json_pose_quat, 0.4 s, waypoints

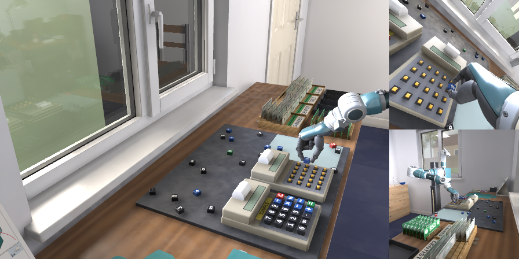R 382 -400 830, 0 1 -100, 100 0 0, 5, tips 15 34 124, 15 63 125, 7 45 62, -10 42 56, -22 42 51. Base. Camera 224 684 1413, 43 -80 -42, -88 -47 -1
{"arm": {"position": [0.382, -0.400, 0.830], "rotation": [0.002, -0.707, -0.707, -0.003], "gripper": 0.005, "thumb": [0.015, 0.034, 0.124], "index": [0.015, 0.063, 0.125], "middle": [0.007, 0.045, 0.062], "ring": [-0.010, 0.042, 0.056], "little": [-0.022, 0.042, 0.051]}, "base": [0.000, 0.000, 0.000]}

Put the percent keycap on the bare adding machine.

{"arm": {"position": [0.379, -0.402, 0.822], "rotation": [0.007, -0.710, -0.704, -0.005], "gripper": 0.000, "thumb": [0.016, 0.047, 0.120], "index": [0.017, 0.051, 0.121], "middle": [0.007, 0.044, 0.063], "ring": [-0.010, 0.043, 0.056]}}
